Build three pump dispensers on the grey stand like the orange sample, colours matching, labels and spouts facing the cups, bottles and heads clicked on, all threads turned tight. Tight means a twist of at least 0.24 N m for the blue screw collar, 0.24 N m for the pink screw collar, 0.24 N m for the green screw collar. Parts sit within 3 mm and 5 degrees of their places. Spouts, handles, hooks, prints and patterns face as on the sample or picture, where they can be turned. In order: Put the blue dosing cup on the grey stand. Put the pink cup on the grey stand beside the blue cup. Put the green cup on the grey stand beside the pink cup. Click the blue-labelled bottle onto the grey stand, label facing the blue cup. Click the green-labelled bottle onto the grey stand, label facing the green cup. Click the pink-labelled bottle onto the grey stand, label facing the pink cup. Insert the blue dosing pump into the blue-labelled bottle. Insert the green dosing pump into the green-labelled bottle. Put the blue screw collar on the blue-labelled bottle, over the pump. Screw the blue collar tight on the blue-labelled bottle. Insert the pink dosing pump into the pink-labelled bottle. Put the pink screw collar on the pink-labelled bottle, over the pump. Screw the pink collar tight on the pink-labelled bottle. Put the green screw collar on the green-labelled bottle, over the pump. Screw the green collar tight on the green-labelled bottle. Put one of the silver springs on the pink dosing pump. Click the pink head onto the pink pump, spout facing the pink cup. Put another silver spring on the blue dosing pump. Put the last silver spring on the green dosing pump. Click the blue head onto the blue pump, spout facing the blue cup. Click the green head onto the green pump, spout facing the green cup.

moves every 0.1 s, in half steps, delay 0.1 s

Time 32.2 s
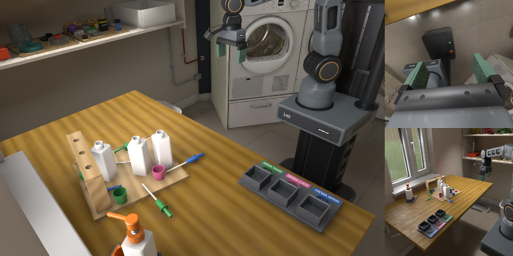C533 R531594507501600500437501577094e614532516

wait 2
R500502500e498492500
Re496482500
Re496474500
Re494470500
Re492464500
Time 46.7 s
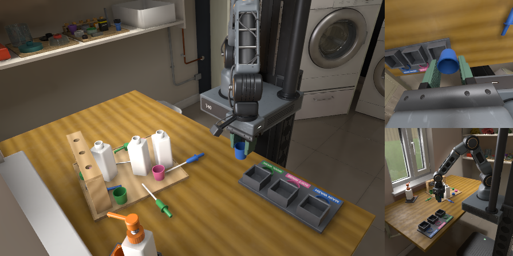C533 R533630411500600501431499572040e535522473

R621532440
R621532442
R621530442
R621532442
R619532444
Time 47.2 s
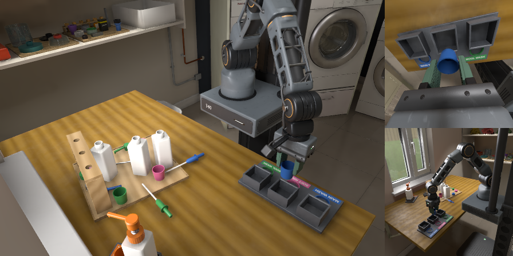C533 R564638396499600501431499572040e548532459

R603534451
R582534460
R547540477
R519542489
R502530498
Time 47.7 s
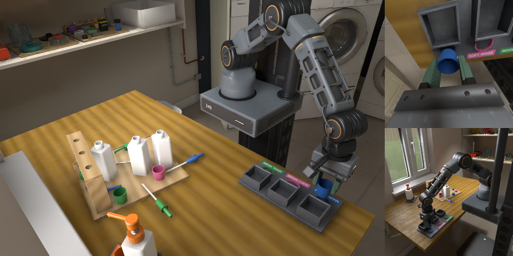C533 R584647387499600501431499572040e560545450

hold
R500502500
hold
R500502500
R502514502
R504526502
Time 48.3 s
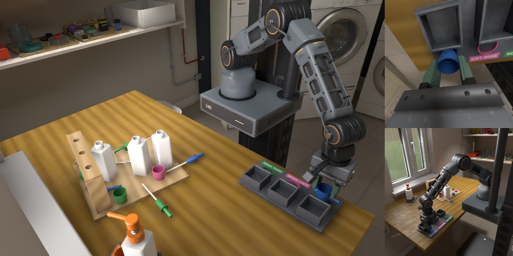C533 R584649387500600501431499572040e561548449

R502528502
R500522502
hold
R500504500
hold
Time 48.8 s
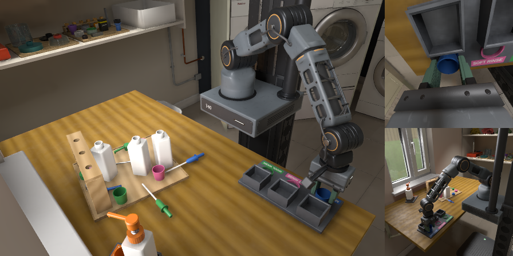C533 R585655387500600501431499572040e562550447

R500500500
R500500500500500500511
hold
hold
hold
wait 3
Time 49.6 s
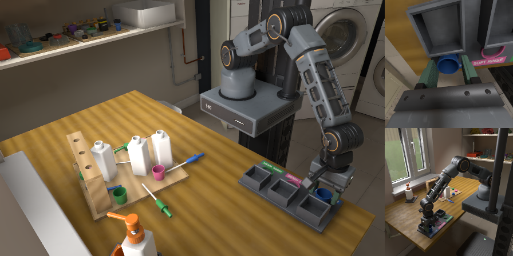C533 R585655387500600501431500572051e562551447

hold
R498478500
R494456502
R474444507500504500500
R447452515502512502500
R413468521504528502500
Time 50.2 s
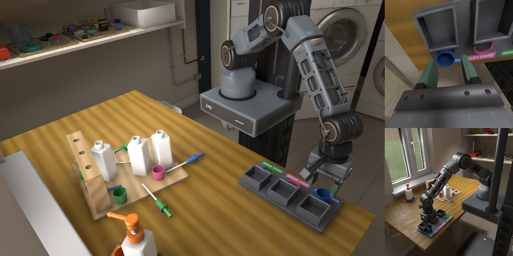C533 R581646388500600501432499574051e560546450

R384486528504544504500
R370500533506556506500
R366506535508562508500
R366508535508564508500
R366508535505564510500
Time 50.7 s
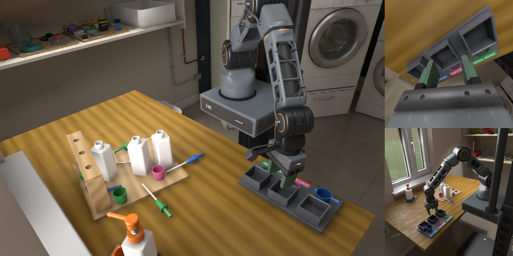C533 R551644395496600506471493595051e547537453

R368508535503564510500
R368508535503564512500
R366508535503564512500
R366510535503562514507
R368510533503562514500
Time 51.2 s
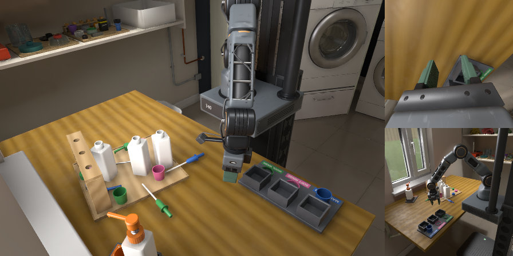C533 R517646404493599513528490596051e531535455

R368508533503564516500
R366508533501564516500
R366508535501560516500
R368508533501552516500
R376508529501542514500
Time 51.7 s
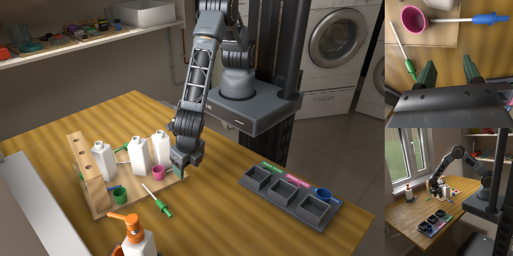C533 R483648413489597520574495567058e515539456

R401508523499526510500
R429506516500512506500
R462502508
hold
R498500500500500500500
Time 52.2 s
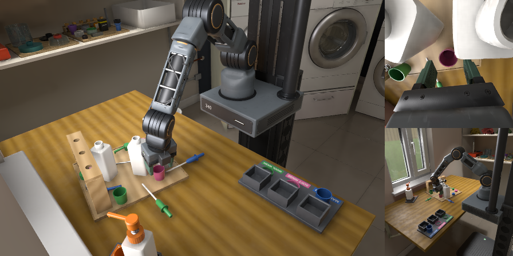C533 R463650418487597522585499553058e504543458

hold
hold
R500512498
R502526498500500500497
R500532500
R500526500
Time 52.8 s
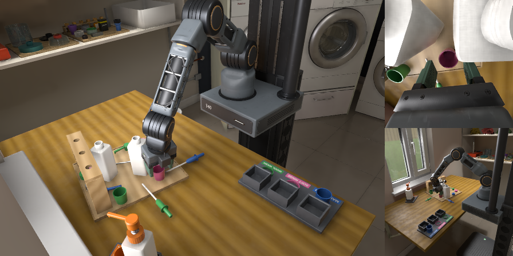C533 R464652417487597522585499553058e503545457

R500514502
hold
R500502500
R500500500500500500497
hold
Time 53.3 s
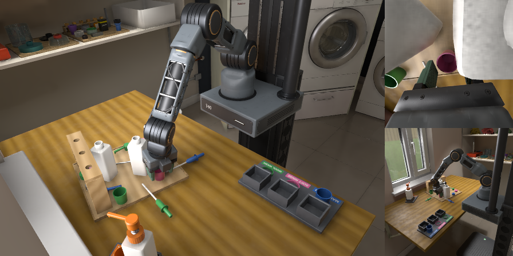C533 R464656418487597522585499553055e502547456

R500500500500500500497
R500500500
R500500500500500500497
hold
R500500500500500500497
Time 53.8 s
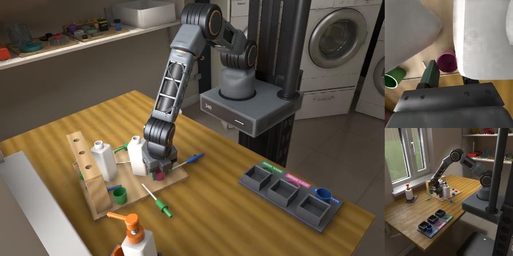C533 R464656418487597522585499553046e502547456

hold
R500500500500500500497
hold
R500500500500500500497
hold
hold
